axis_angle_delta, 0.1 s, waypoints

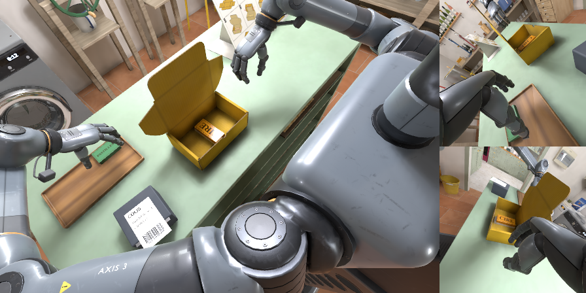R 412 -189 140, -15 5 -99, 35 94 -1, 34, tips 17 21 124, 26 72 125, 6 72 125, -15 72 121. L 593 291 96, 8 -1 -100, 1 100 -1, 92, tips 16 7 124, 29 -101 125, 6 -101 124, -17 -101 121. Base. Camera 99 252 646, 38 -31 -87, -74 -67 -8

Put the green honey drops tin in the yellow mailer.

right position: 0.0 -0.1 0.0; rotation: 0.55 0.82 0.13 0.1; gripper: 3.4; thumb: 0.0 0.0 0.0; index: 0.0 -0.1 0.0; middle: 0.0 -0.1 0.0; ring: 0.0 0.0 0.0
left position: 6.1 -0.5 -2.0; rotation: 0.30 -0.95 -0.05 1.3; gripper: 9.2; thumb: 0.0 -0.1 0.0; index: 0.0 0.0 0.0; middle: 0.0 0.0 0.0; ring: 0.0 0.0 0.0
base: 0.0 0.0 0.0
